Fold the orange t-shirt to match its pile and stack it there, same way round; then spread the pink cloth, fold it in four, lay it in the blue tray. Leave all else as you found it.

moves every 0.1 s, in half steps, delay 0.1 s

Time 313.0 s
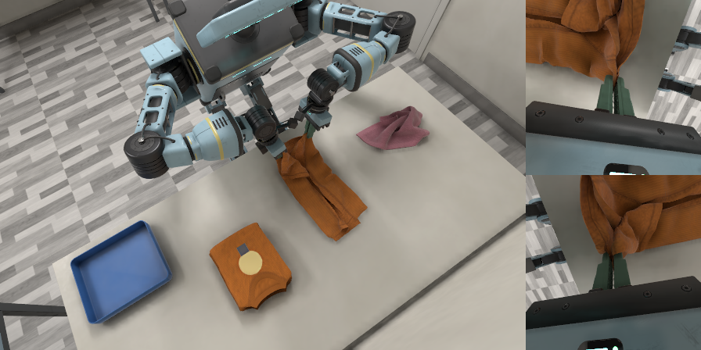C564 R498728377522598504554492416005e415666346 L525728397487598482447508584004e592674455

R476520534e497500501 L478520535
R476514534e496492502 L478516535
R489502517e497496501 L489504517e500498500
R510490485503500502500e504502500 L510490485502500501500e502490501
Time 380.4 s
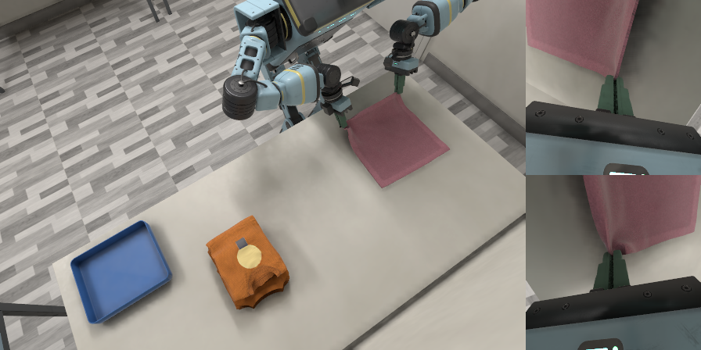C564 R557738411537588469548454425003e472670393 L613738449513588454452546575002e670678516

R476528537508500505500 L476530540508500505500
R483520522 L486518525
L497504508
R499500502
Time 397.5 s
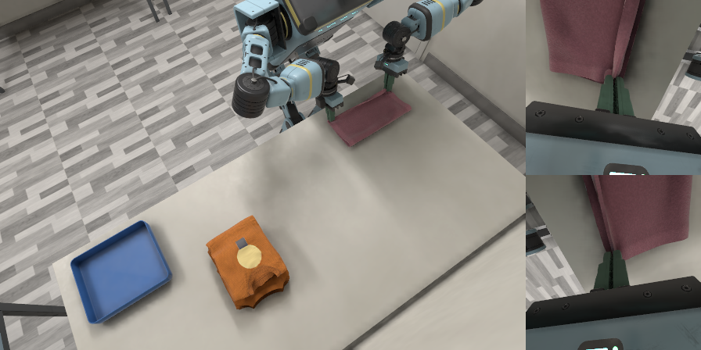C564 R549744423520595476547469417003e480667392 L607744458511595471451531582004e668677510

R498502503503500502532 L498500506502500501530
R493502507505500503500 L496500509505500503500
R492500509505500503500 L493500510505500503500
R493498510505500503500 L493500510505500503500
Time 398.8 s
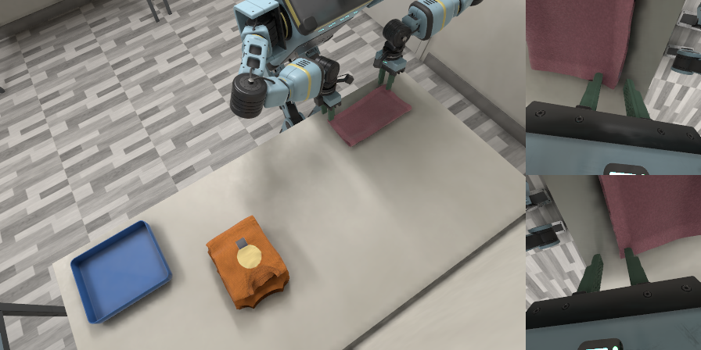C564 R546744427515598485548479415035e478667393 L605744463507598479450521584034e668677510

R495460497514518504500 L506460506511476509500
R502458494514526504500 L509458504509468508500
R508464491511530505500e496490502 L514464497507466507500e502476511
R512466489508532505500e508478505 L516466494507464507500
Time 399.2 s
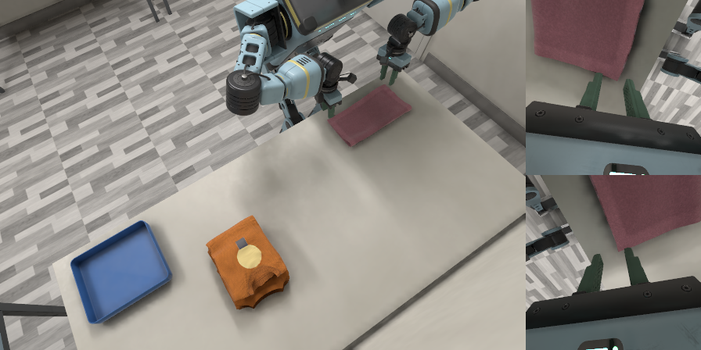C564 R546737426512599491538487408035e475665393 L606738464504599485437514576034e668674512

R512470489508530505500e508474505 L514468493506466506500
R507480493505520503500 L508480498502480504500
L503494499
hold
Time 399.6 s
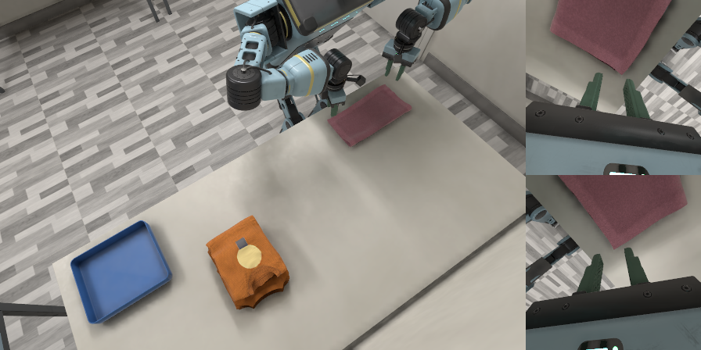C564 R548731424507600495518494402035e476661394 L609731463502599490421508560034e669670515

hold
hold
hold
Re499512497
Re497526493
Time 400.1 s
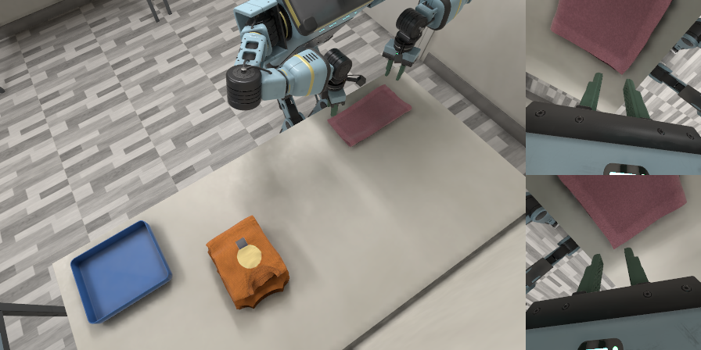C564 R548731424507600495518493402035e476661394 L609731463502599490421508560034e669670515

Re498538492
Re497544491
R501500498e498544492
R507500497500504500510e505538492 L500500500500496500512
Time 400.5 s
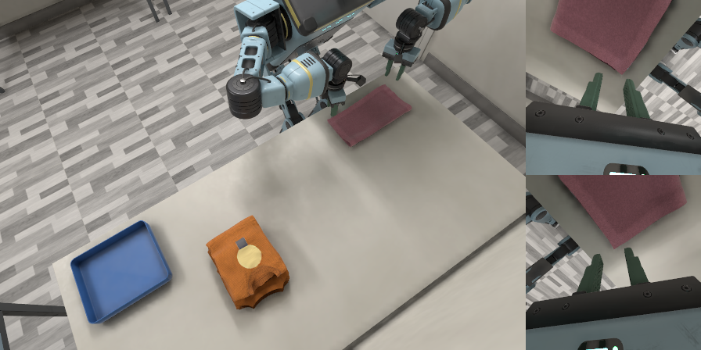C564 R548731424507600495518494402035e476668393 L609731463502599490421508560034e669670515

R526500493503516502500e528526494 L503500499501486503500
R543500490504528505500e545510494 L503500499501476506500
R549498487506532506500e554504497 L504502501501470506500
R549498487506532506500e549500499 L504500501499470504500
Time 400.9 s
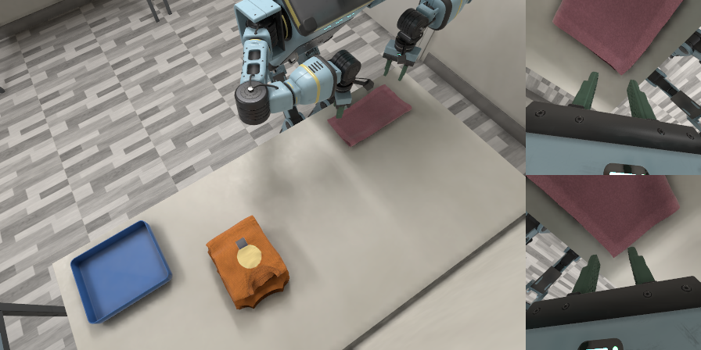C564 R554731422504600496504496400045e481674391 L609731463501600490413506550046e669670515

R549498487504534505500 L503498499499472504500
R549498487504534505500 L502500501501472506500
R548500489506532506500 L502502501501472506500
R549498487506532506500 L504500498499472504500
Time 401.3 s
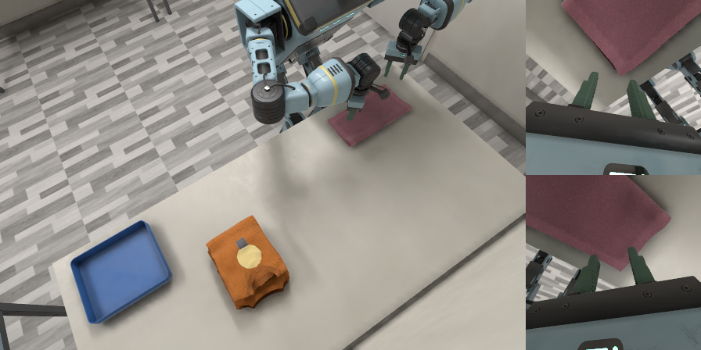C564 R565731419499600500478500402045e492674391 L610731463500600491404502529046e669671516

R549498487506532506500 L503500499499472504500
R549498487504532505500 L503500499500472507500
R548498489504532505500 L503500499500472507500
R549500491504532505500 L503500499499472504500
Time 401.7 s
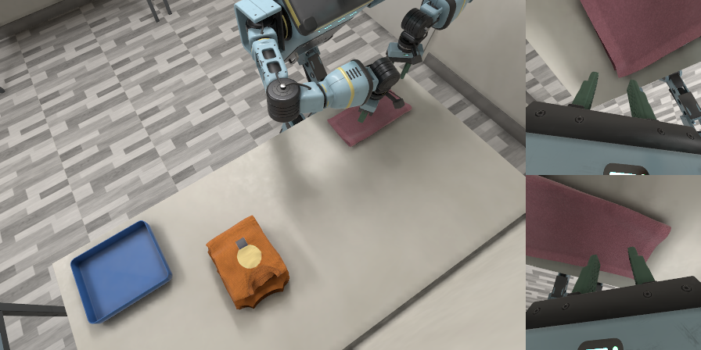C564 R576730416495600505455502411045e503674393 L610731463497599490400498508046e670672518

R553502496505530503500 L501502498499472504500
R558504507504526505500 L501504498501474506500e501498506
R562506519502522504500 L501506496501476506500
R564510530502518504500 L499508494499476504500
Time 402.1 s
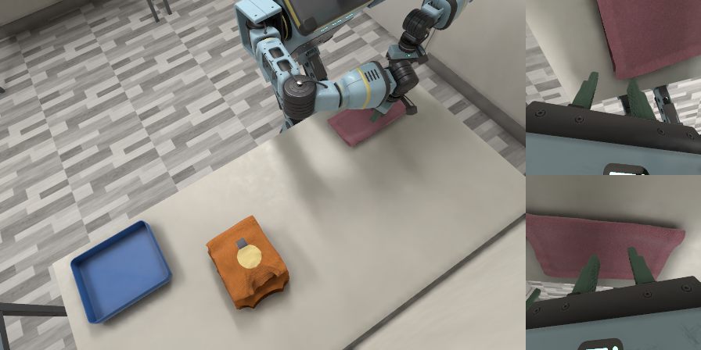C564 R588731417493599510436503423045e514675396 L611732462496599490401494487046e670672519

R565510533501516503500 L496508495499476504500
R565510533501516503500e565500536 L498510496499476504500
R565510533501516503500 L499510494501478506500
R565510533502516504500 L499510494501478506500
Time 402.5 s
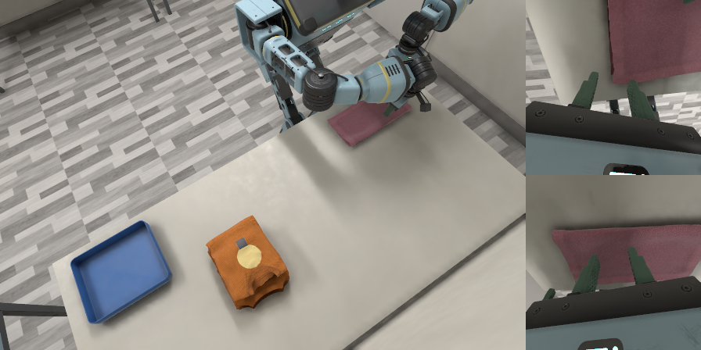C564 R602733423492599512427502432045e529676403 L610734461494599488405491469046e671673519

R565512533502516504500 L496508495499476504500
R565512533501516503500 L496508495499476504500
R565512533501516503500 L498508496499478504500
R556510527501514503500 L501508496499480504500
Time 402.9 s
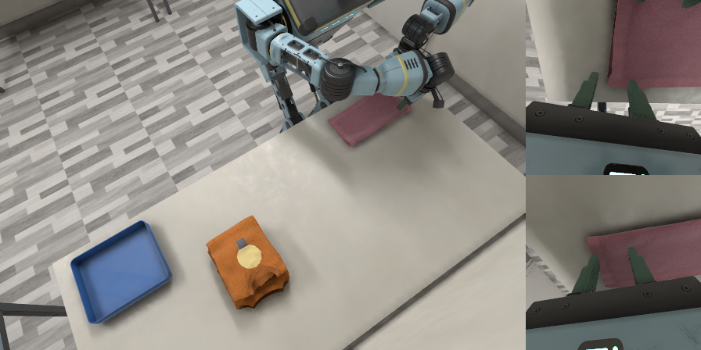C564 R617735431491599514419501442045e543678414 L610736460493599487413487453046e671675518

R531504515 L499506497
R508500505500502500500
L498498499500500500500
hold
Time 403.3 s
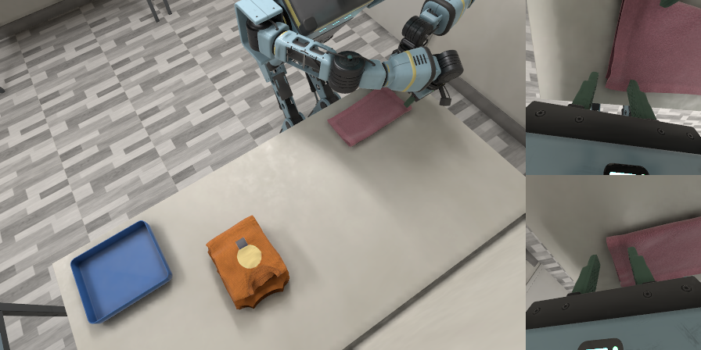C564 R622736434490598515416500446045e551680422 L609737459492599486416486447046e671676518

hold
R501500498e498512499
Re498526499
Re498530499
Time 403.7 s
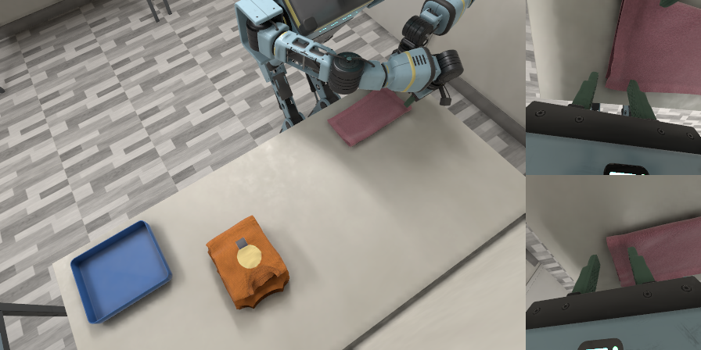C564 R623736434490598515416500446045e551681422 L610737459492599486417486447046e671676518

Re502526501
R500504500e501526503 L500506500
R502516501496500502500e502520508 L500516500
R502528501493500503500 L500526500
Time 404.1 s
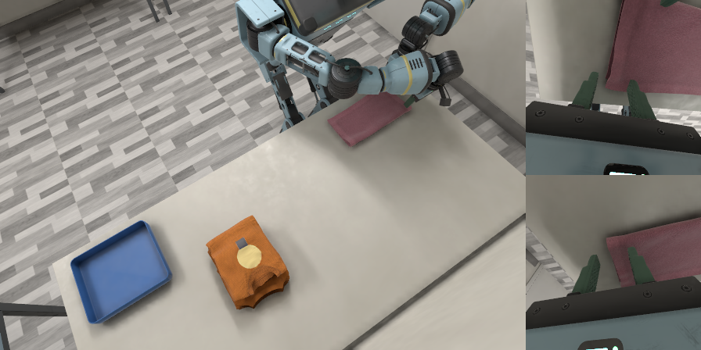C564 R622737434490598515416499446045e551687422 L610738459492599486417486447046e671676518

R501532503494500506500 L500530500
R501532503495500504500 L500532500e501510498
R502532501 L500530500
R500526500 L499524502
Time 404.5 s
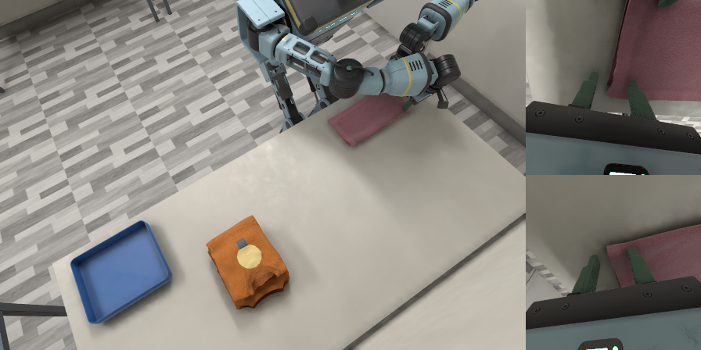C564 R623744434487599510416495446045e553690425 L610744459492599486417486447046e671679518

L499514502
L500504500
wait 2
R499502497500500500494 L498502499500500500494
R496502495 L495502497
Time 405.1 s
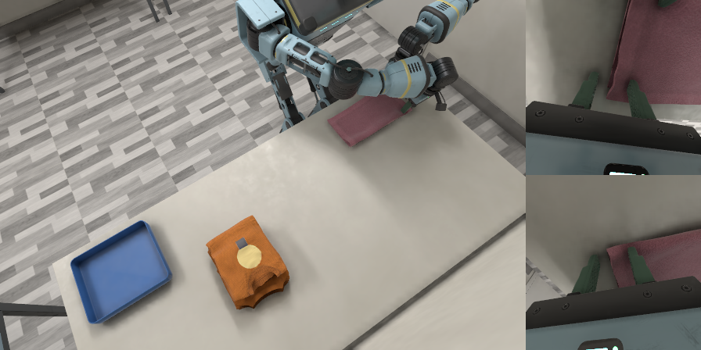C564 R623746434487599510416495446045e553691425 L609747459492599487417486447046e671680517

R495502497500500500494 L493502496500500500494
R495502497500500500494 L493502496500500500494
R495502497 L493502496
R495502497500500500494 L495502497500500500494
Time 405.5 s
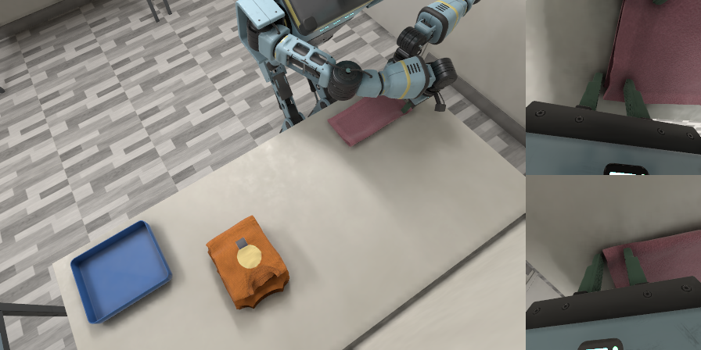C564 R622746433487599510416494446032e552692424 L608747459493599487416487447034e670681516

R495502497 L495502497
R495502497500500500494 L495502497500500500494
R493502496 L495502497
R494502494500500500494 L495504497502500501494
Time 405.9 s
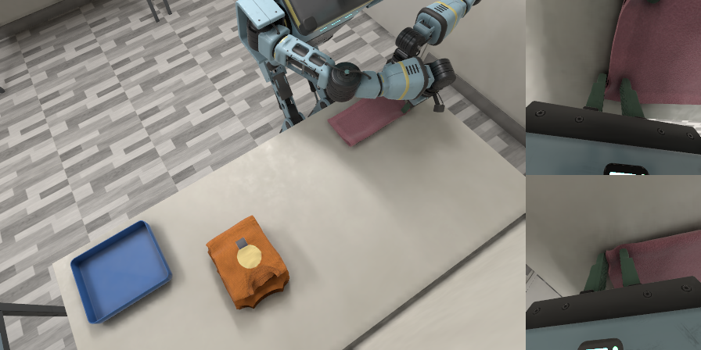C564 R621746433487599510416494446021e551692423 L607747458492599486417486447022e670681514

R496504495 L493504496
R495504497500500500495 L495504497500500500494
R493504496 L495504497
R496504495500502500497 L494506498500500500496
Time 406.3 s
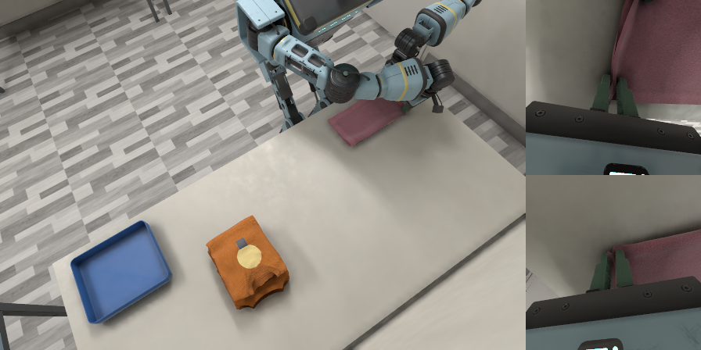C564 R619747432487599510416494446010e550692421 L606747457492599486417486447012e669681513

R498504496
R499504497500500500497 L499506502502500501497
hold
hold
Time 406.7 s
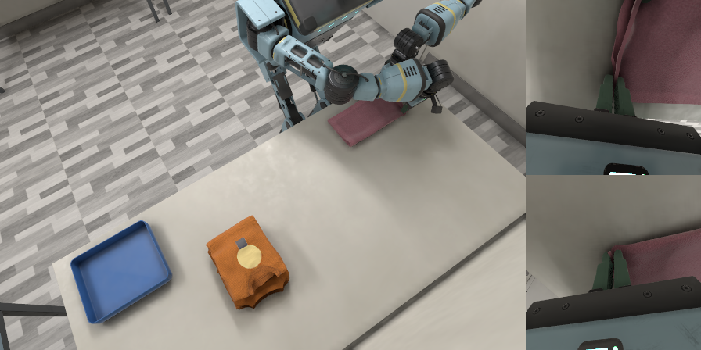C564 R619746432487599510416495446005e549692420 L605746457492599486417486446005e669681512

R498488496 L498490499
R493470493500500500500 L493472496
R488462490501500498500 L488464492501502498490
R484462487 L483462489501502498500e488472478
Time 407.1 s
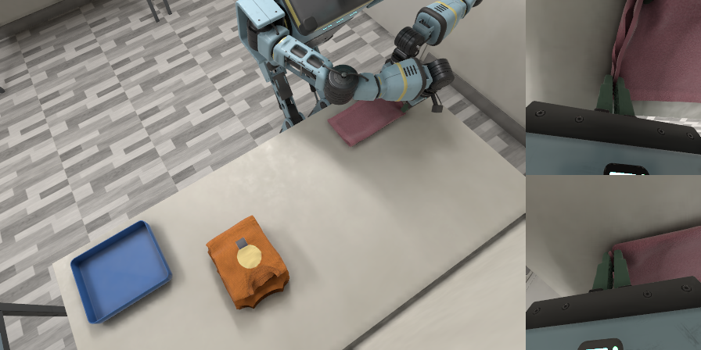C564 R618744431487599510416495446005e548691419 L605744456492599486417486446005e669679512

R483464486504500498500 L481464490504500498500e488470475
R481464485505500496500 L479466489
R479464484 L480466487502500497500
R480468487502500497500 L481470490
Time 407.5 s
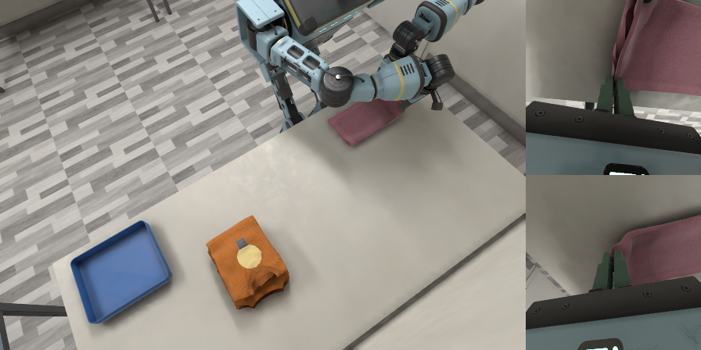C564 R614736429489599513416498446005e544688414 L601735453493599488416488446004e666674506

R488480492 L487482494
R498494496 L497494498
hold
hold
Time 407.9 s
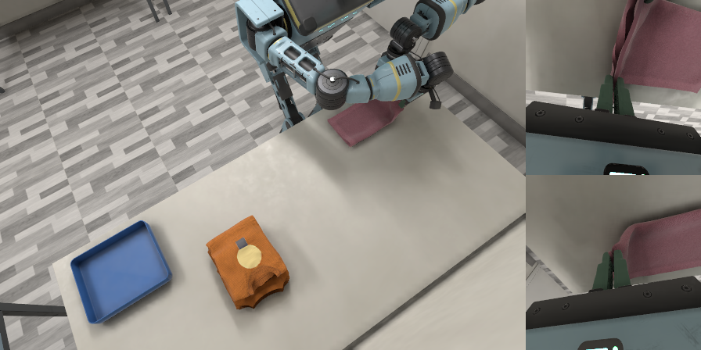C564 R611731427491599514416500446005e540686411 L598731452495599488416489446004e663671503

R485488490501500498500 L486490493501500498500
R472476481504500498500 L470478483503500495500
R466472475504502498500 L464472479503500495500
R468472476504502498500 L465472480503500495500
